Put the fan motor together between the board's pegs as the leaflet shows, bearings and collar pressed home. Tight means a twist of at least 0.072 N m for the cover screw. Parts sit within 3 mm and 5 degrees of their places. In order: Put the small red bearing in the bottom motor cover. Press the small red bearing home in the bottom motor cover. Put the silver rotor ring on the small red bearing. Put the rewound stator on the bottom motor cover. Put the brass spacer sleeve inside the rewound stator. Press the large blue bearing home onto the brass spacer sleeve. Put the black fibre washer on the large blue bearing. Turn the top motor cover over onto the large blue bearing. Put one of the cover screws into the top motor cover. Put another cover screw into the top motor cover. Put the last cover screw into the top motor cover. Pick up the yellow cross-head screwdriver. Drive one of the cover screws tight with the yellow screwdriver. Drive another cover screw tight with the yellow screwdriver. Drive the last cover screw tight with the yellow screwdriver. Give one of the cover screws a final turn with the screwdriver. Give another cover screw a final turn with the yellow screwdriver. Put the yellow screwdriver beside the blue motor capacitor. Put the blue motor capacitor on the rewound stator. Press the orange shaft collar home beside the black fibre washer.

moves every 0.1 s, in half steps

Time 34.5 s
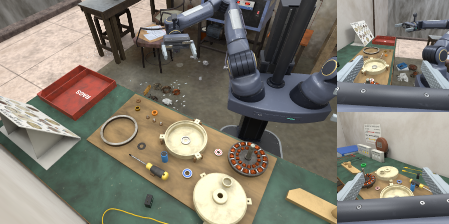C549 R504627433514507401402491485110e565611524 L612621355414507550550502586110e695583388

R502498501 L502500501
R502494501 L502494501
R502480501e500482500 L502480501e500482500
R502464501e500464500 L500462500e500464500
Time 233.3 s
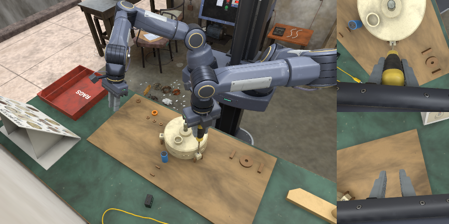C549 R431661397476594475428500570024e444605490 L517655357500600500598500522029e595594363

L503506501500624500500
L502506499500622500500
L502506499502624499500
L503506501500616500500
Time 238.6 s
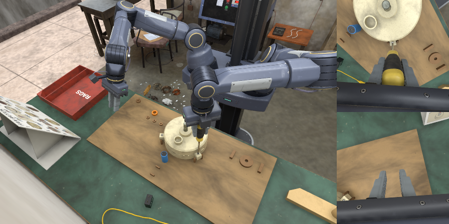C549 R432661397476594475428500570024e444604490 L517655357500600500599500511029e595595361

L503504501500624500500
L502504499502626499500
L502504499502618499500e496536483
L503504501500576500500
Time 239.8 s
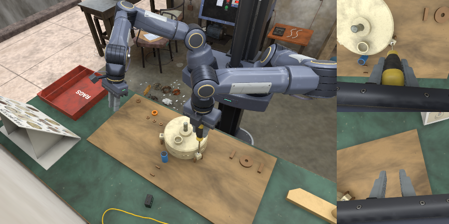C549 R432661397476594475428500570024e444604490 L517654356500600500579500439029e595599359

L503496501500378500500
L502498503500376500500
L502498503500378500500
L504498502500376500500e499480513
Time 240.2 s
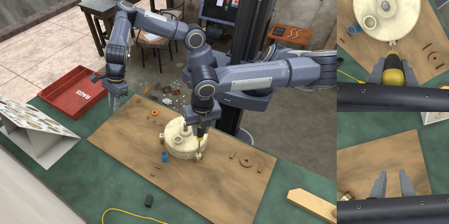C549 R432661397476594475428500570024e444604490 L517654357500600500595499532029e595594363

L504496502498376501500
L501498502498376501500
L502498503500380500500
L501498502500378500500
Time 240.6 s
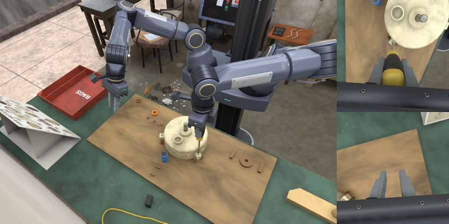C549 R432661397476594475428500570024e444604490 L517654357500600500536500593029e595589366

L501498502500376500500
L501498502498378501500
L501498502500378500500
L501498502500376500500
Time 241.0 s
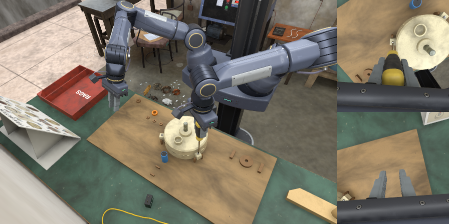C549 R432661397476594475428500570024e444604490 L517654357500600500449500586029e593583371

L501498502500378500500
L501498502500378500500
L503498501500376500500
L500498500500378500500
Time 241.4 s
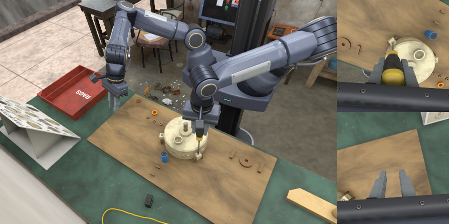C549 R432661397476594475428500570024e444604490 L516654357500600501401500517029e591579375

L501498502499378498500
L502498499499378498500
L503498501500384500500
L503504501500428500500
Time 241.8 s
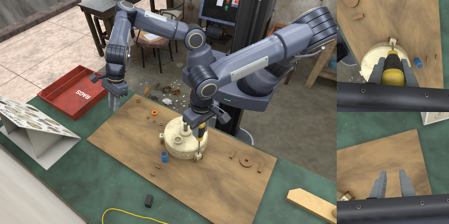C549 R431661397476594475428500570024e444605490 L516654357500600500424500436029e589575380

L503510501500480500500
L503510501500544500500
L504506502500594500500
L504506502500620500500
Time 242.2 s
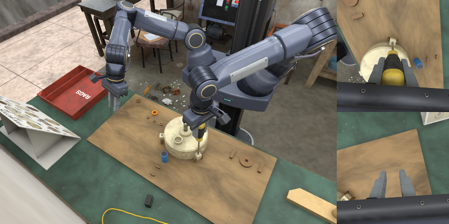C549 R432661397476594475428500570024e444604490 L516655357500600500412500452029e589576378

L506506501500626500500
L506506501500624500500
L506506501500622500500
L506506501500624500500
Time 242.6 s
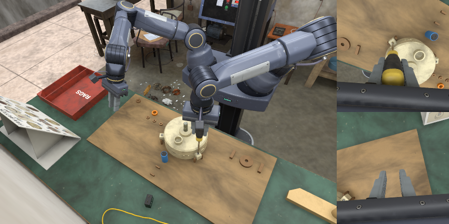C549 R431661397476594475428500570024e444605490 L516655357500600500407500537029e592580374

L504506499500626500500e510532469
L504506499500624500500
L504506499500626500500
L504506499500626500500
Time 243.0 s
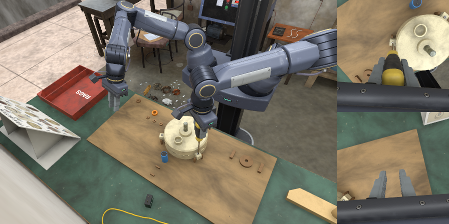C549 R432661397476594475428500570024e444605490 L517655357500600500470500595029e594585369

L504506499500624500500
L504506499500624500500
L503506498502624499500
L503506498502624499500
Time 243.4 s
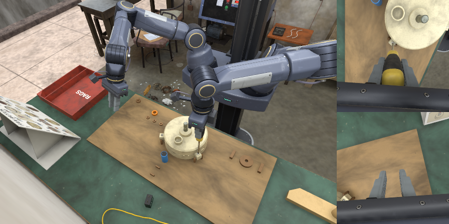C549 R432661397476594475428500570024e444605490 L517655357500600500554500584029e595590365

L503506498500624500500
L504506499500628500500
L504506499500624500500
L502506499500624500500
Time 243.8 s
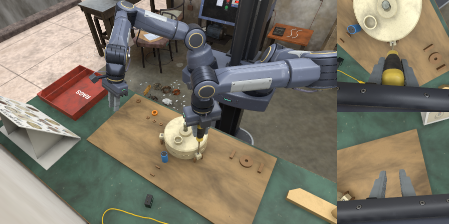C549 R432661397476594475428500570024e444605490 L517655357500600500599500511029e595596361

L502506499500624500500
L502506499500626500500
L503506501500616500500e496534483
L503506501500574500500
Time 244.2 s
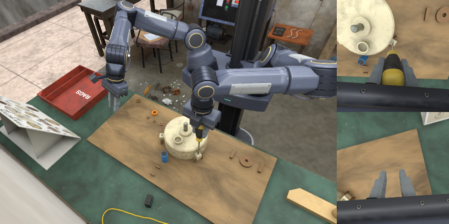C549 R432661397476594475428500570024e444605490 L516655357500600500574500432029e595601359

L503506501500532500500
hold
hold
L503496501
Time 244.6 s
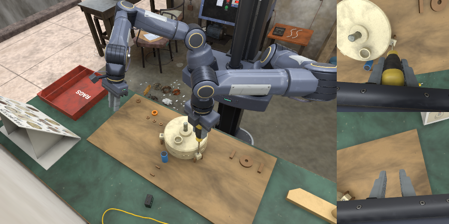C549 R432661397476594475428500570024e444605490 L516655357500600500564500423029e595602358

L503490501502494499500
L504488499500452500500
L503492501500406500500
L504498502500382500500
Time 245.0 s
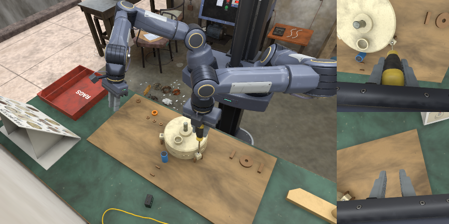C549 R432661397476594475428500570024e444604490 L517654356500600500590500457029e595599359

L504498502500378500500
L504498502500376500500
L504498502500378500500
L501498502500376500500e499480513
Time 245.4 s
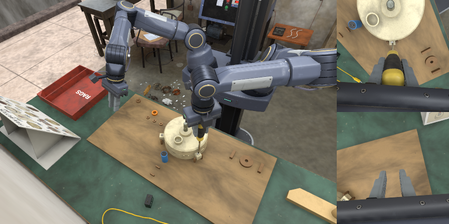C549 R432661397476594475428500570024e444604490 L517654357500600500595500532029e595594363

L502498503498376501500
L501498502498378501500
L502498503500378500500
L501498502500378500500
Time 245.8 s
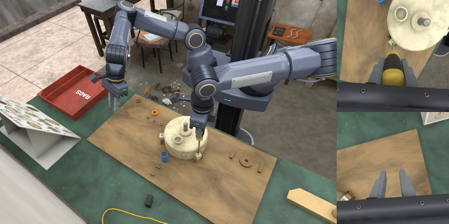C549 R432661397476594475428500570024e444604490 L517654357500600500535500594029e594589366

L503498501500376500500
L501498502500380500500
L501496502500378500500
L501498502498378501500
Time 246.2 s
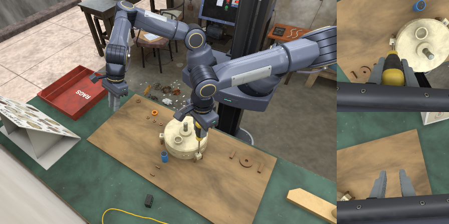C549 R432661397476594475428500570024e444604490 L517654357500600501441500581029e593583370

L501498502498378501500
L501498502500378500500
L501498502500378500500
L501498502500376500500
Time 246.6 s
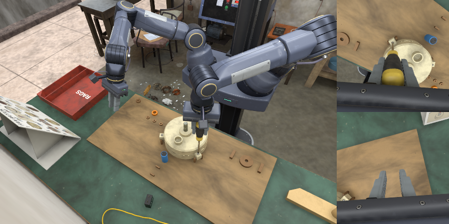C549 R432661397476594475428500570024e444604490 L516654357500600500400500506029e591579375

L503498501500376500500
L502498499500378500500
L502500499500386500500
L503504501500424500500
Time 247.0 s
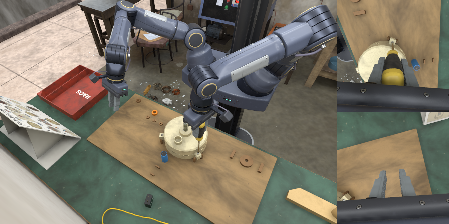C549 R431661397476594475428500570024e444604490 L516654357500600500429500430029e589575380

L503508501500480500500
L504508502500546500500
L504506502500594500500
L504504502500618500500
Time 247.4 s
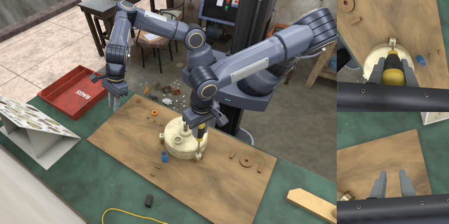C549 R432661397476594475428500570024e444604490 L516655357500600500412500452029e589576378

L503504501500624500500
L504504502500624500500
L506504501500626500500
L506504501500626500500e511530470
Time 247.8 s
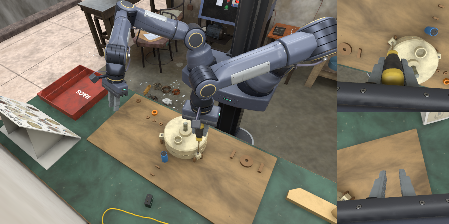C549 R431661397476594475428500570024e444605490 L516655357500600500412500547029e592580374

L504504499500626500500
L504504499500622500500
L504504499500622500500
L504504499500626500500
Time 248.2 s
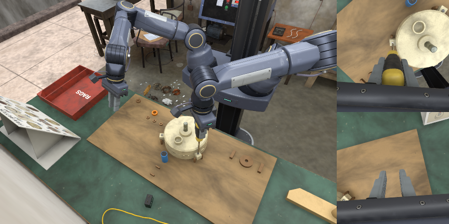C549 R432661397476594475428500570024e444605490 L517655357500600500480500598029e594585369

L504504499500624500500
L504504499500626500500
L504504499500624500500
L504504499500624500500
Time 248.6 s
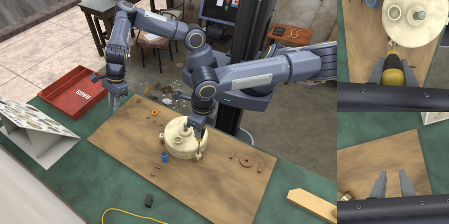C549 R432661397476594475428500570024e444605490 L517655357499600500563500577029e595590365

L502504499500626500500
L502504499499622498500
L502504499500624500500
L503504501500626500500
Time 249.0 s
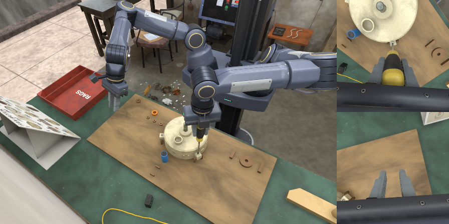C549 R432661397476594475428500570024e444605490 L517656357500600500600500500029e595596361

L503504501500622500500
L503504501500624500500e496536481
L502504499500618500500
L502504499500576500500
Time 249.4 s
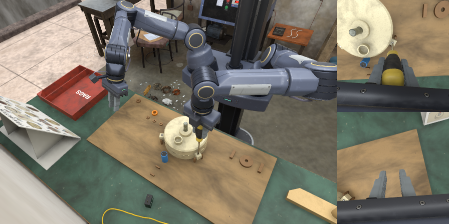C549 R432661397476594475428500570024e444604490 L517656357500600500568500427029e595602358

L503504501500532500500
hold
hold
L503496501
L503490501500492500500
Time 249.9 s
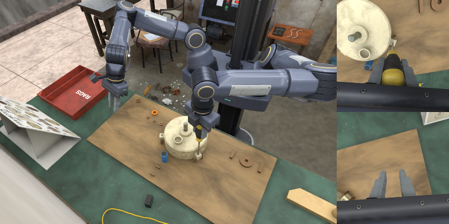C549 R432661397476594475428500570024e444604490 L517656357500600500563500423029e595602358

L503488501500452500500
L504494502500406500500
L504498502500382500500
L504498502500380500500
